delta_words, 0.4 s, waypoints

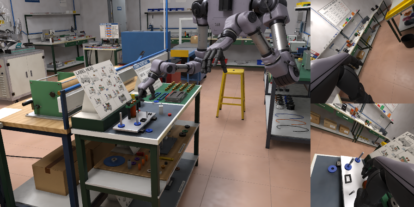R -62 489 1602, 2 100 -6, -86 -1 -51, 22, tips 16 20 108, 23 71 109, 5 43 74, -11 40 66, -27 37 59. L 241 228 1165, -1 98 -21, 84 12 52, 96, tips 15 12 123, 26 -105 124, 5 -106 125, -16 -106 122, -40 -102 103. Base. Camera 1424, -1 30 95, 100 2 0

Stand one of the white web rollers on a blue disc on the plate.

R right 72 down 43 away 132 tipaway 1 open 1t500500500i500501501m500500500r500500500l500500500 L right 0 tipaway 0 B500500500
